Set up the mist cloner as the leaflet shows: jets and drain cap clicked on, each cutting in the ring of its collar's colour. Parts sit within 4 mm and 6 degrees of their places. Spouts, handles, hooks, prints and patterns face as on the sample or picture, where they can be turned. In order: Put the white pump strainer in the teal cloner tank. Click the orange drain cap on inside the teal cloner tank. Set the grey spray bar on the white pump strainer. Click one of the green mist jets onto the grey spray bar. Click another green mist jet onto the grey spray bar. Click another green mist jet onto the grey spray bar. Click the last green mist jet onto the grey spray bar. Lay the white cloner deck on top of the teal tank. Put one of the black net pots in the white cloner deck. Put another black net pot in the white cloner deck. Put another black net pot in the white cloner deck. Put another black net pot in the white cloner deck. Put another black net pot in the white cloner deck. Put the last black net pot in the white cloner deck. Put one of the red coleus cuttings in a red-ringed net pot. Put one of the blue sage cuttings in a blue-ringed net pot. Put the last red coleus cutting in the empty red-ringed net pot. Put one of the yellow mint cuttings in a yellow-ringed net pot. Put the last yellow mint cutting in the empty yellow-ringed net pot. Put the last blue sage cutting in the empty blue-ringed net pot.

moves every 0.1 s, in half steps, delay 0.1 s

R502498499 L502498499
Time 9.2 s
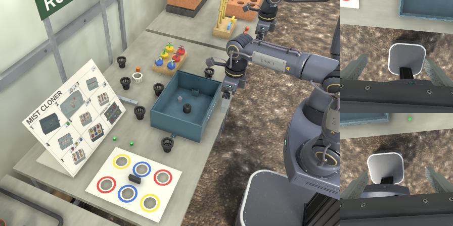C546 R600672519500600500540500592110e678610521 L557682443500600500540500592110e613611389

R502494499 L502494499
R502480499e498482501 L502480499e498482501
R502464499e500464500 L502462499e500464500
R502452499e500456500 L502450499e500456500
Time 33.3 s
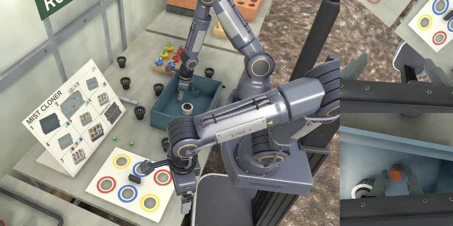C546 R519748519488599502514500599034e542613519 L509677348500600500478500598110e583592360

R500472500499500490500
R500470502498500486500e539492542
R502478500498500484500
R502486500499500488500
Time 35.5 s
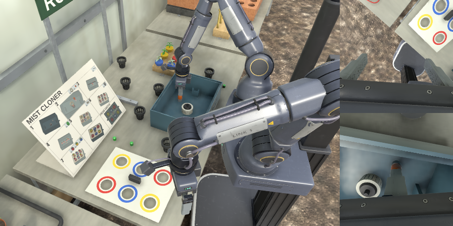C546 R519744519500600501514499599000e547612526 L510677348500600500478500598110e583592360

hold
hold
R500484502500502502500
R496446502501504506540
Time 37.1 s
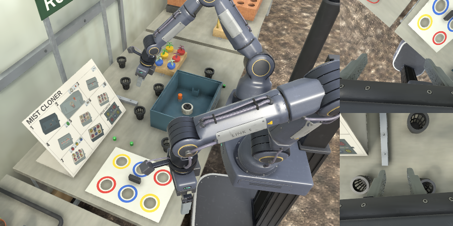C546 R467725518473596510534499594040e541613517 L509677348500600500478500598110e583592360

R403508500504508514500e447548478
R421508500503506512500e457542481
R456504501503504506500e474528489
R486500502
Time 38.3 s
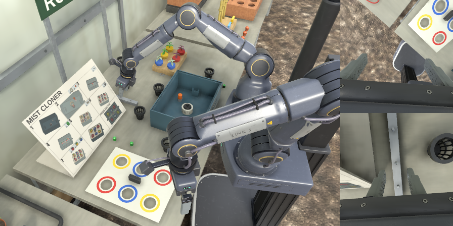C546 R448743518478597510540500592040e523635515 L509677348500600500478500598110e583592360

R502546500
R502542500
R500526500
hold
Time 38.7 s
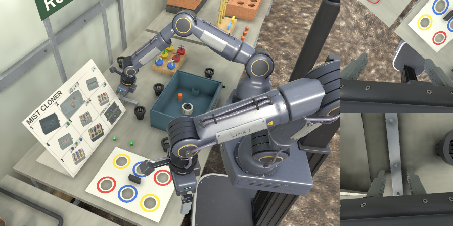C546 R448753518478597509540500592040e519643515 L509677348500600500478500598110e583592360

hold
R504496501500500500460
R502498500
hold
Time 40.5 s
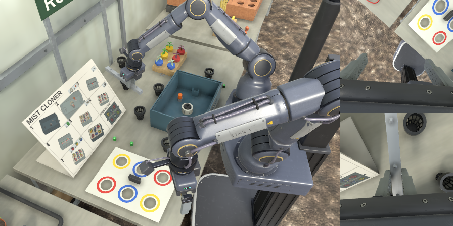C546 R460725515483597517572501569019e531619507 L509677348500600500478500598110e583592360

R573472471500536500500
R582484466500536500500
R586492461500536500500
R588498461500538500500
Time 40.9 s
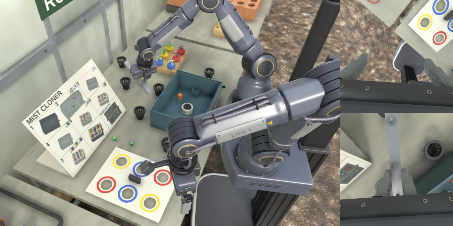C546 R475719509488597521588501547019e539608500 L509677348500600500478500598110e583592360

R592500459500538500500
R592500461500536498500
R594500458500538498500
R588502461500536500500e533480472
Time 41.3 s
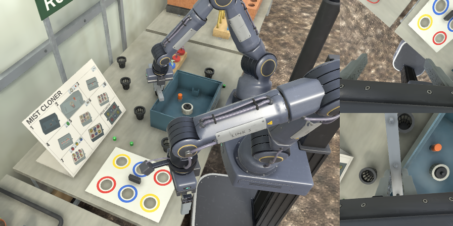C546 R494719500494597523598501521019e547601491 L509677348500600500478500598110e583592360

R584504462500536500500
R578514466500538500500
R567526470500538500500
R553540475500536498500
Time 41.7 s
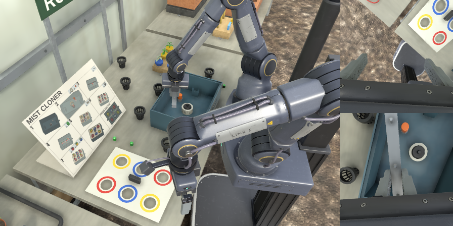C546 R512721491501597524600501493019e554598484 L509677348500600500478500598110e583592360

R542552483500536498500
R527558491500532500500
R514556496498526502500
R506536499498514500500
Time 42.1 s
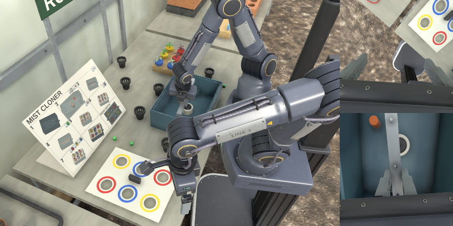C546 R521731487508597523595500467019e548602476 L509677348500600500478500598110e583592360

R502510500500504500500
hold
R502498502
R502502504
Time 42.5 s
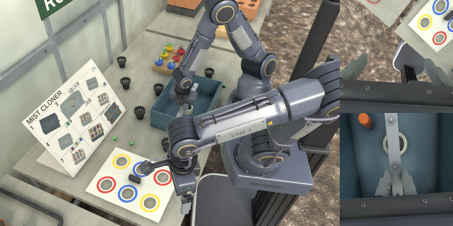C546 R522736487509597522592500461019e544605474 L509677348500600500478500598110e583592360

R507518509502500500500
R510532515504500498500
R507536511
R502532504
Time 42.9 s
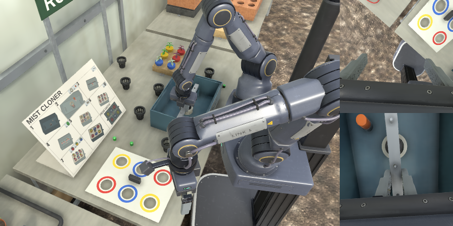C546 R523740489510597524592500461019e541608472 L509677348500600500478500598110e583592360

R504522502
hold
hold
hold
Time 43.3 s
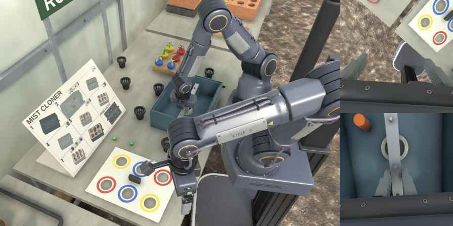C546 R523742489510596525592500461019e538611470 L510677348500600500478500598110e583592360

R504502501
R504486501
R504470501
R504462500e528470519
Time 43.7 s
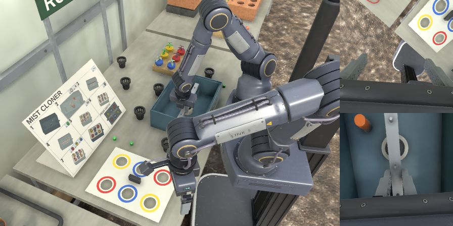C546 R523740489510597524592500461019e540610471 L509677348500600500478500598110e583593360

R504474500e518482512
Re506494503
hold
hold
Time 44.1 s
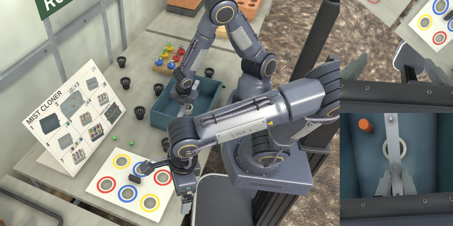C546 R523736489510597524592500461019e544606474 L509677348500600500478500598110e583592360

R502516500
R502532498498500502500
R500536498
R502530500
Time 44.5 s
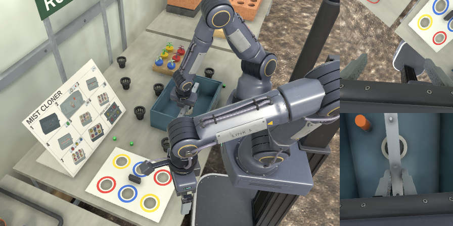C546 R522741489509597523592501461019e541608472 L509677348500600500478500598110e583592360

R504520502
hold
hold
R504502503502498498500
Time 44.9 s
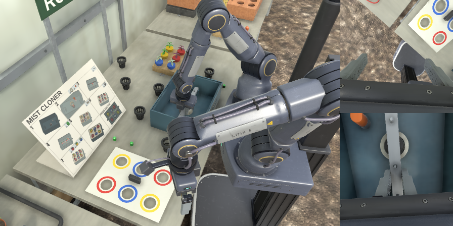C546 R522744488508597522592501461019e538611471 L509677348500600500478500598110e583592360

hold
hold
R502498502500500500500
hold
hold
hold
R502500502500500500515
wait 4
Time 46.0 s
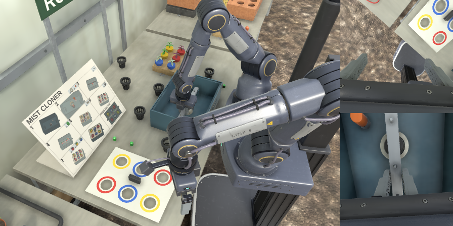C546 R522744488509597522592501461029e538611471 L509677348500600500478500598110e583592360

hold
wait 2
R504464501500498500500
R511430509
R532424530496500500500
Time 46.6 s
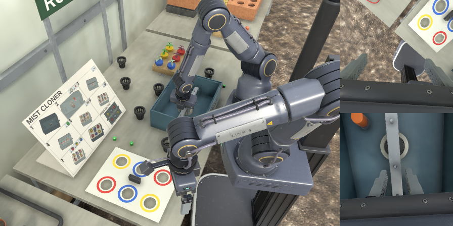C546 R523743489509597522592500461034e540609472 L509677348500600500478500598110e583592360

R553442556494500501500
R567462572494500503500
R576474579494500503500
R578482579494500503500
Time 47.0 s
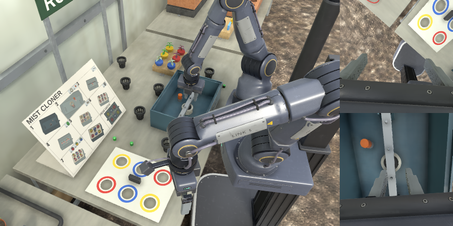C546 R532728499507598519592500462034e555597485 L509677348500600500478500598110e583592360

R576486579494502503500
R576486579494502503500e570484580
R576486579494500501500
R576486579496500500500
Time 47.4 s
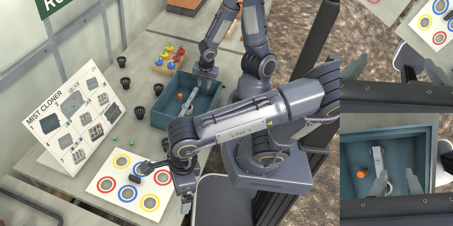C546 R548725516505599514592500461034e569592502 L509677348500600500478500598110e583592360

R576486581496500502500
R576488577496500502500
R574492578494500503500
R565504569494500501500
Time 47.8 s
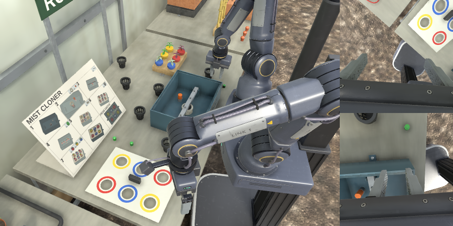C546 R564722532503600509592501461034e591592516 L509677348500600500478500598110e583592360

R554518560496500500500
R545528551498500500500
R531540537498500500500
R519552524496500500500
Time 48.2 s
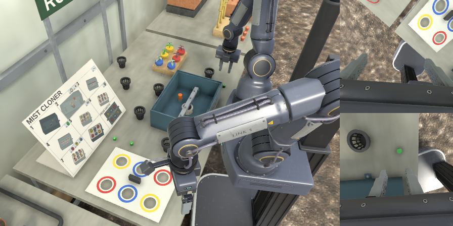C546 R576725545502600505592500461034e588593519 L509677348500600500478500598110e583592360

R516558516496500502500e456542572
R513562510496500502500
R508570503496500502500
R502558500496500502500
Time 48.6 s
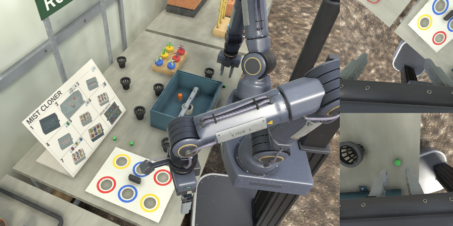C546 R580737548501600502592500461034e579602534 L509677348500600500478500598110e583592360

R502530498
hold
hold
hold
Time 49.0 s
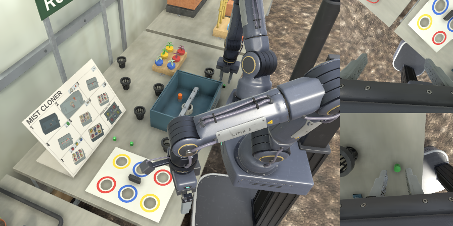C546 R580746548500600500592500461034e580609543 L509677348500600500478500598110e583592360

hold
R502518500
R504538498
R504542498
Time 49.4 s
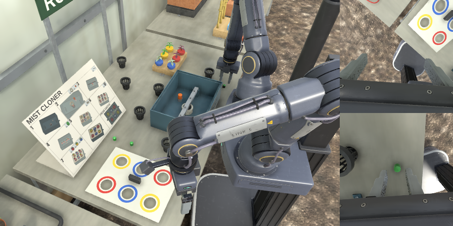C546 R580747548500600500592500461034e580610545 L509677348500600500478500598110e583592360

R502536500
R500520500
hold
hold
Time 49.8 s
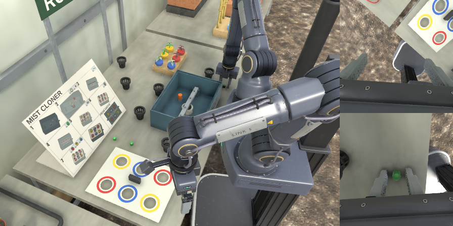C546 R580754548500600500592500461034e581617552 L509677348500600500478500598110e583592360

R502500500500500500466
hold
hold
hold
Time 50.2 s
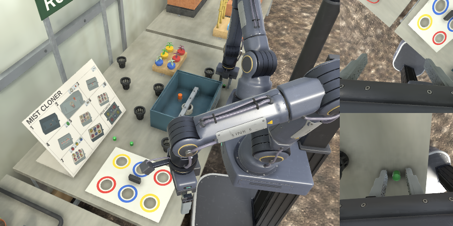C546 R580755548500600500592500461034e581618552 L509677348500600500478500598110e583592360

hold
hold
hold
hold
R500460500
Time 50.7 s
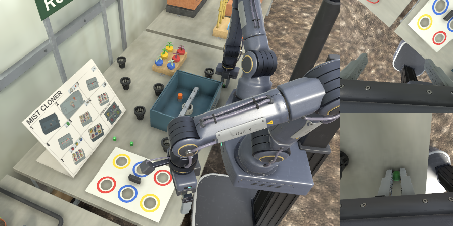C546 R580754548500600500592500461014e581618552 L509677348500600500478500598110e583592360

R500424498
R493410493
R487416490e496428400
R478422485e513438406
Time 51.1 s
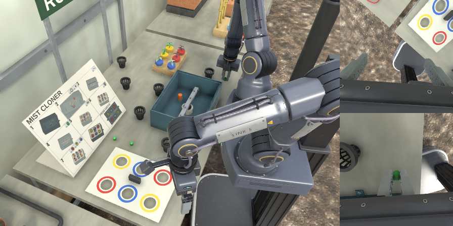C546 R579740548499600500592501461014e579606539 L509677348500600500478500598110e583592360

R465436474e525452422
R449442466e539462437
R434456458e533476456
R418468452e511488471
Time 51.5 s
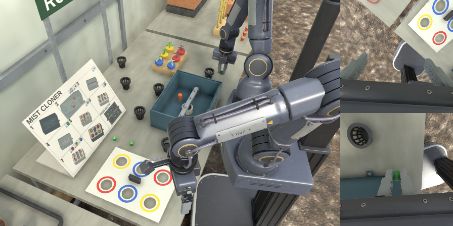C546 R570726542500600500592500461014e585594522 L509677348500600500478500598110e583592360

R407478447e483494478
R402482443e465498480
R404496441
R408512443
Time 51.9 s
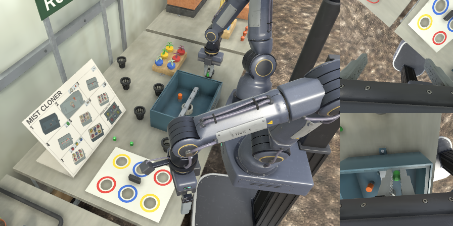C546 R553722532501600500592500461014e582593516 L509677348500600500478500598110e583592360

R428536456
R457558475
R485550490
R498524496
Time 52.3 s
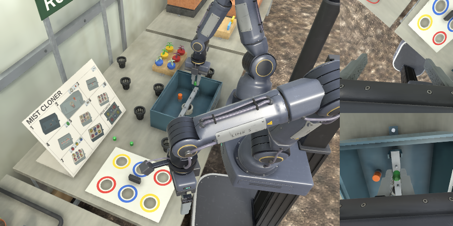C546 R537729523501600500592499461014e563597512 L509677348500600500478500598110e583592360

hold
hold
R502518502
R504534501
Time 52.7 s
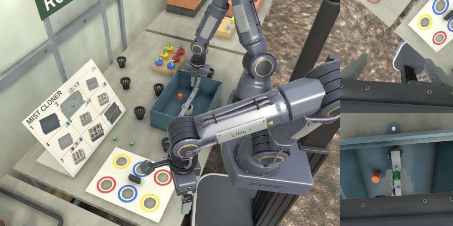C546 R537732522500600500592500461014e559599513 L510677348500600500478500598110e583592360

R504532502
R502520502
R502514502
R502512500
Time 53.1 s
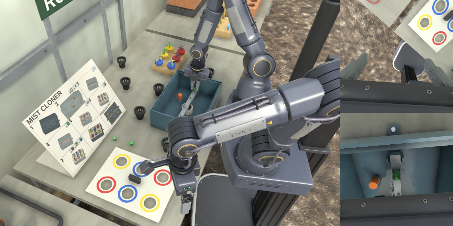C546 R537738523500600500592500461014e553603515 L509677348500600500478500598110e583592360

R502508500
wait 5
R502506500
R502512500
hold
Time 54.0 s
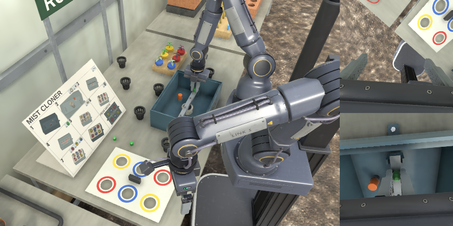C546 R537740522500600500592500461014e551604516 L509677348500600500478500598110e583592360

hold
hold
R502506502
R502500502500500500513
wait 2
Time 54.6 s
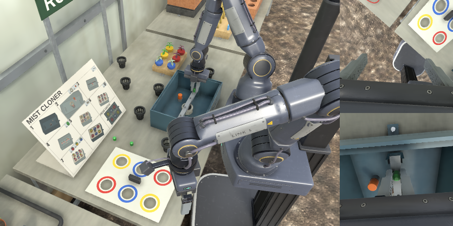C546 R537740522500600500592500461014e551604516 L509677348500600500478500598110e583592360

hold
hold
R502498500
hold
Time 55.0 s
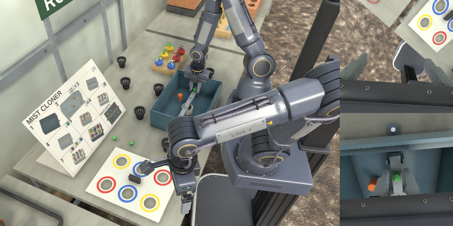C546 R537740523500600500592500461027e551605516 L509677348500600500478500598110e583592360

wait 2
R502462500500496500500
R500426504500490500508
R497416523500478500500
R490428548500468500500
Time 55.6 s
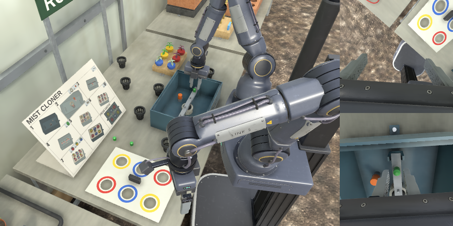C546 R537732523500600500593500464027e559599513 L509677348500600500478500598110e583592360

R481454577500464500500
R477482595500464500500
R475502606500466500500
R475512606502468500500
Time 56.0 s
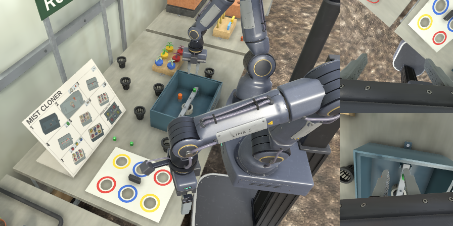C546 R533722538500600500599500488027e570597518 L509677348500600500478500598110e583592360

R475524606502468500500
R477534595500468500500
R480554583500464500500
R486572564502464500500
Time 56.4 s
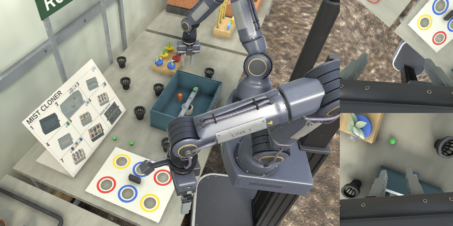C546 R527727560500600500599500512035e562605529 L509677348500600500478500598110e583592360

R493580539502468502500
R498576516500474502500
R500544504500486502500
hold
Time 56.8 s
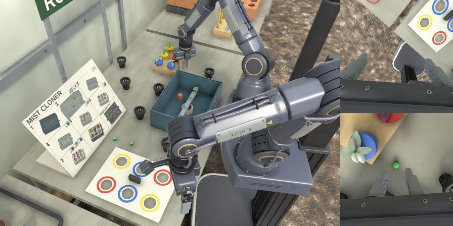C546 R525743570500600500594500535035e554618540 L509677348500600500478500598110e583592360

R500498498
hold
hold
hold
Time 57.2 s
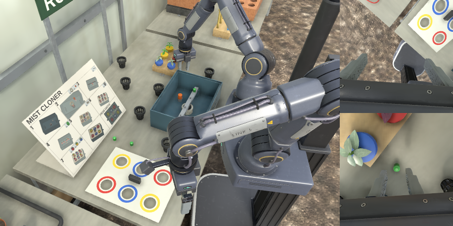C546 R525745570500600500593500537035e554619541 L509677348500600500478500598110e583592360

hold
hold
R502496498
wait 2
R502500500
R502510500
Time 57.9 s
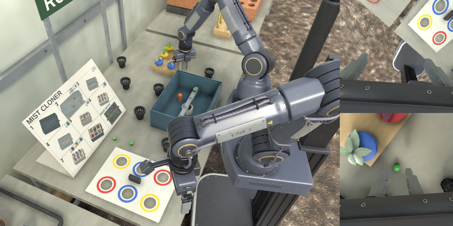C546 R525745569500600500593500537035e554619541 L509677348500600500478500598110e583592360

R502530500
R502542500
R502542500
R502528500
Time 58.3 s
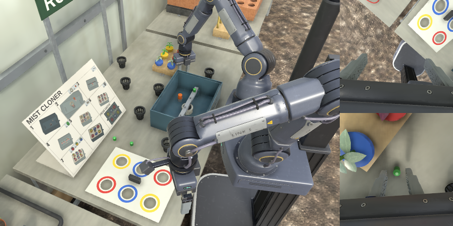C546 R525750569500600500593500537035e552623543 L509677348500600500478500598110e583592360

R502512500
hold
hold
R502498500500500500465
hold
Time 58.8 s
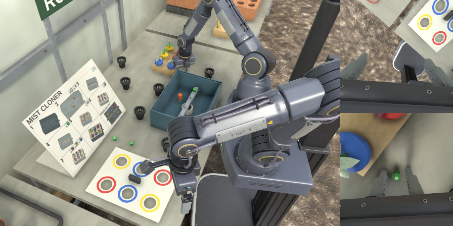C546 R525754569500600500593500537035e550626544 L509677348500600500478500598110e583592360

hold
hold
hold
hold
